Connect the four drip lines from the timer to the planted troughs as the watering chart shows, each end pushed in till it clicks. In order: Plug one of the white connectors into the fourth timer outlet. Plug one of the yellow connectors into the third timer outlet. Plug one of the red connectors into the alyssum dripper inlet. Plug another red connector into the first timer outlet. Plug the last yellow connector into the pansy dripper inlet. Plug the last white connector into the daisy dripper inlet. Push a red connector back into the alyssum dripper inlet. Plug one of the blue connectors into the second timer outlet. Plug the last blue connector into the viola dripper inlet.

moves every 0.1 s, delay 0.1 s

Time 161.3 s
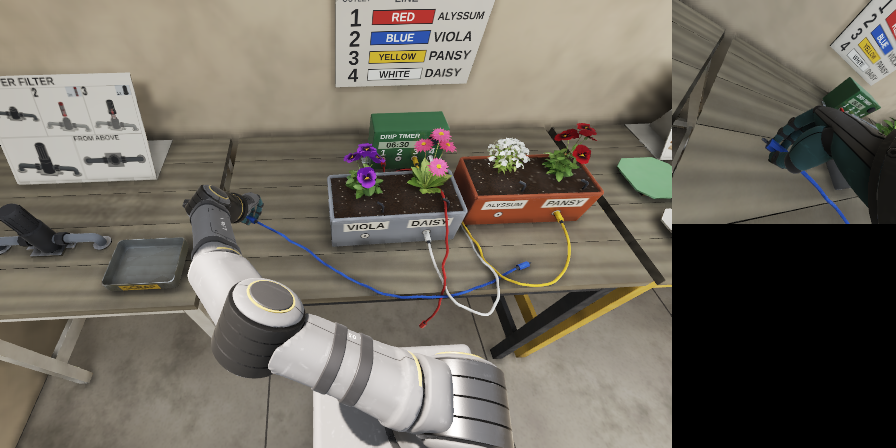C553 R449663376491599507552499585010t513528604i520550605m505551605e480594283 E497553

R508534517500507501500
R505531509
R503529504
R502523502
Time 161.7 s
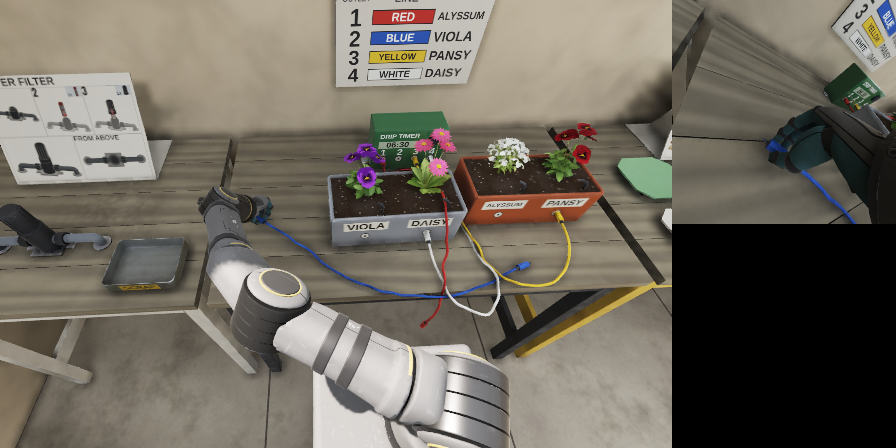C553 R451674380490599508557499582010t513528604i520550605m505551605e480603289 E497553

hold
R501507500
R501502500
hold
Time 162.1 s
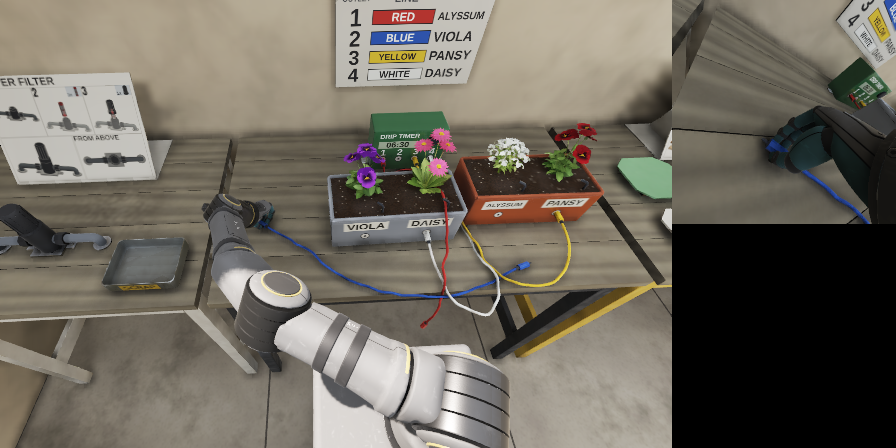C553 R451677381490599508557499582010t513528604i520550605m505551605e480605290 E497553

hold
Rt501514495i499492498m500493497
Rt500505499i500497499m500498499
Rt500499500i500501500m500501500
Rt500499500
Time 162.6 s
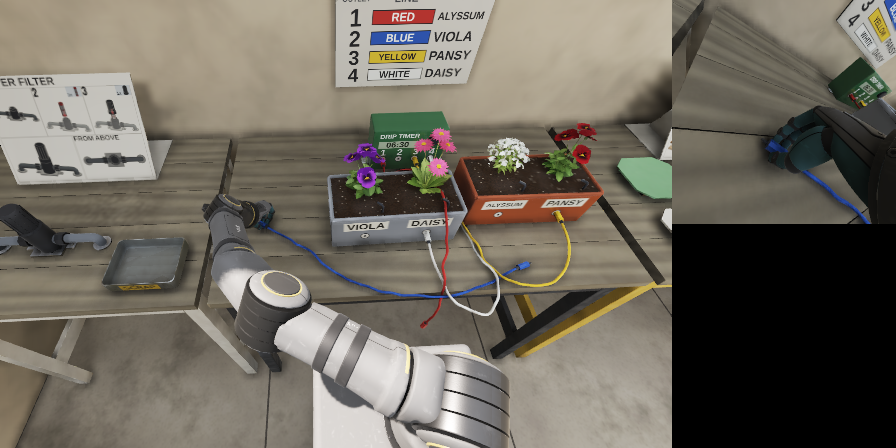C553 R451677381490599508557499582012t512527605i521551605m506552605e480605290 E497553

Rt500499500i500502500m500502500
Rt500499500i500503500m500503500
Rt500495500i500505500m500506500
Ri500505500m500507500
